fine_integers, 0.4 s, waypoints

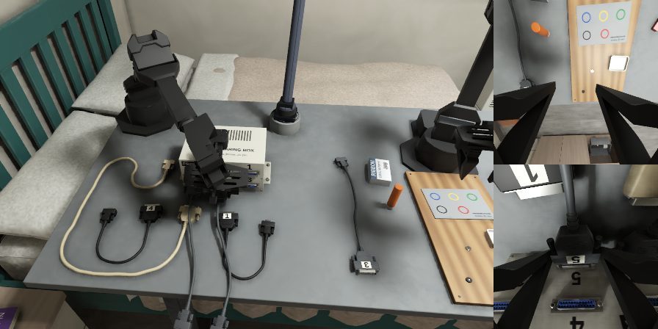R 353 -114 34, -44 -6 -89, 16 -99 -1, 54. L 361 421 216, -1 1 -100, -8 100 1, 50. Camera 908 94 676, -71 -18 -69, -24 97 0
35306,-11420,3434,30205,2541,-7138,5401,36146,42069,21555,1250,-31300,-223,4974

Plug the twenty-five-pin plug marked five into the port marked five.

35150,-11472,3452,30205,2541,-7138,4401,36146,42065,21555,1231,-31318,-252,4938
